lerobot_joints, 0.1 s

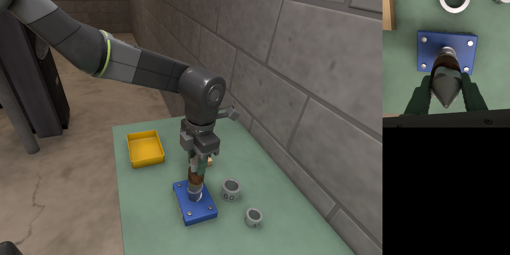R joints -11 43 73 0 64 -168, 622 45 169, 0 0 -100, -1 -100 0, 38. Torso joints 485. Camera 388 -299 600, 42 68 -60, 87 -49 5
{"j1.pos": -11.2, "j2.pos": 42.8, "j3.pos": 72.9, "j4.pos": -0.1, "j5.pos": 64.1, "j6.pos": -168.0, "grip.pos": 35, "t1.pos": 485.0}

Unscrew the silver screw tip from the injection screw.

{"j1.pos": -11.2, "j2.pos": 42.9, "j3.pos": 72.8, "j4.pos": -0.1, "j5.pos": 64.2, "j6.pos": -168.0, "grip.pos": 44, "t1.pos": 485.0}
